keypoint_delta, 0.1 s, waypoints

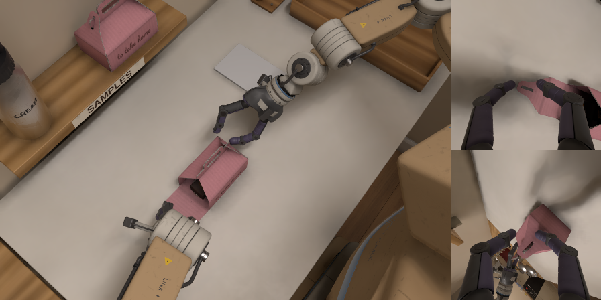R 19 910 485, -67 70 -26, 74 63 -24, 32, tips 0 -25 146, 0 24 147. L -133 961 281, -31 88 36, 28 -27 92, 36, tips 0 26 146, 0 -26 146. Base. Camera 1003, 1 90 44, 100 -2 0

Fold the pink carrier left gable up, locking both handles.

R498499499503503498496498501i500500500 L500512501498502497501500505t500500500i500500500 B500500500
